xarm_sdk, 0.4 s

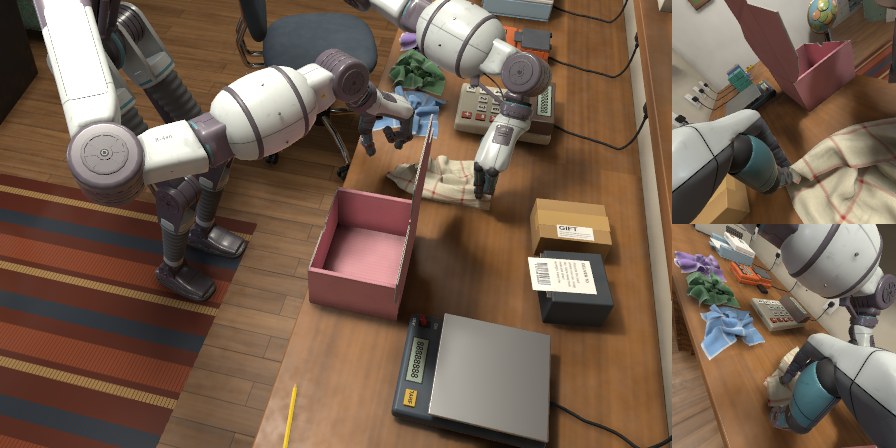R 673 -49 845, -1 0 -100, 72 70 -1, 27, tips 22 25 153, 22 90 155, 9 55 93. L 899 -48 804, 0 0 -100, -5 100 0, 0, tips 20 -47 153, 25 -66 155, 9 -56 79. Base. Camera 1004 -1024 1743, -28 60 -75, 91 42 0
right.set_servo_cartesian([673.2, -49.2, 845.4, -179.5, -0.2, 134.1])
right.set_gripper_position(190)
right.move_thumb(21.5, 25.4, 153.3)
right.move_index(22.1, 90.2, 154.8)
right.move_middle(8.8, 54.6, 92.6)
left.set_servo_cartesian([898.9, -48.3, 803.7, 179.9, -0.2, -177.1])
left.set_gripper_position(0)
left.move_thumb(20.4, -47.0, 153.3)
left.move_index(24.8, -65.8, 155.4)
left.move_middle(8.5, -56.0, 78.8)
base.move(0.0, 0.0, 0.0)

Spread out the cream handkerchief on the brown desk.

right.set_servo_cartesian([681.8, -39.2, 832.2, -180.1, -0.1, 136.1])
right.set_gripper_position(187)
right.move_thumb(21.3, 25.4, 153.2)
right.move_index(21.8, 90.0, 154.9)
right.move_middle(8.8, 54.6, 92.7)
left.set_servo_cartesian([899.1, -40.5, 804.2, 179.7, -0.6, -178.5])
left.set_gripper_position(1)
left.move_thumb(22.1, -59.8, 149.2)
left.move_index(26.6, -51.8, 150.6)
left.move_middle(8.5, -56.1, 78.8)
base.move(0.0, -0.1, 0.0)
